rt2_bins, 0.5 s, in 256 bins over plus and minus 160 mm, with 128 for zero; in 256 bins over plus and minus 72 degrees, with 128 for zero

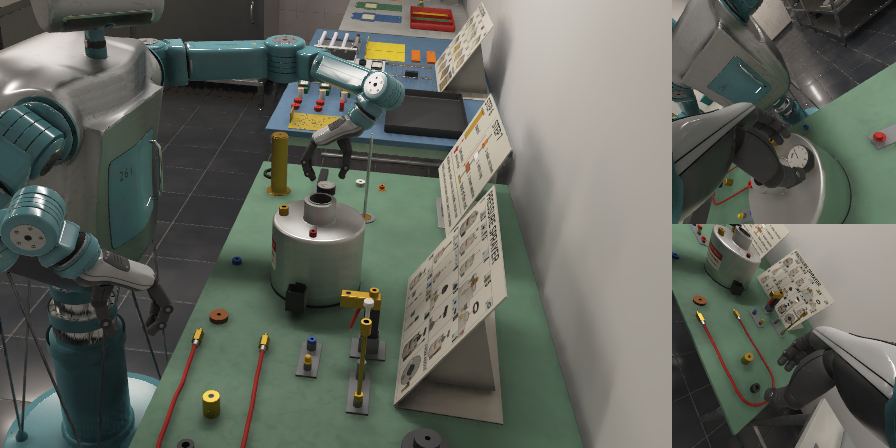R 329 -416 237, 0 0 -100, 87 50 0, 40, tips 15 19 124, 21 74 125, 4 74 125. L 504 199 236, 0 0 -100, 95 30 0, 50, tips 15 -14 124, 23 -79 125, 6 -79 126. Base. Camera 723 -1173 868, -12 87 -48, 98 17 6

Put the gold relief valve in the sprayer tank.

0 128 128 128 128 128 128 150 128 128 128 128 128 128 128 128 128 128 128 147 128 128 128 123 128 128 128 128 128 128 128 128 128 128 128 128
